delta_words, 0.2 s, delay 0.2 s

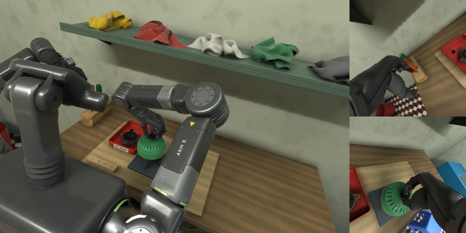R -34 531 636, 0 100 1, 97 0 23, 20, tips 14 29 124, 23 64 125, 6 64 125, -10 41 57, -22 41 52. L -402 457 831, 0 100 0, -36 0 -93, 69, tips 15 -5 124, 21 -89 125, 5 -89 125, -12 -89 122, -27 -91 109. Base. Camera 711, 6 56 83, 99 -11 0

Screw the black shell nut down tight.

R right 2 up 1 away 1 cw 49 close 15t504511498i500497499m500496498r500502499l500500500 L right 0 open 1t500500500i500500500r500499500l500500500 B500500500
